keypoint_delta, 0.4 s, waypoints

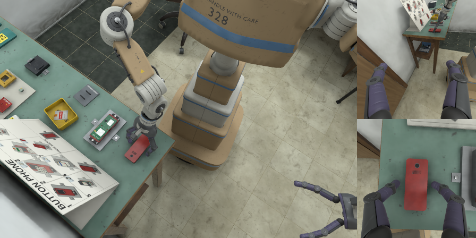R -89 929 297, -25 90 -35, -82 0 58, 69, tips 0 -45 146, 0 41 146. L 404 739 59, -89 45 7, 15 15 98, 126, tips 0 75 146, 0 -74 147. Base. Camera 951, 6 91 41, 100 -7 0

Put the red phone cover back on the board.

R500504500496501503503501497t500502500i500501500 L500500500500500500500500500 B500500500
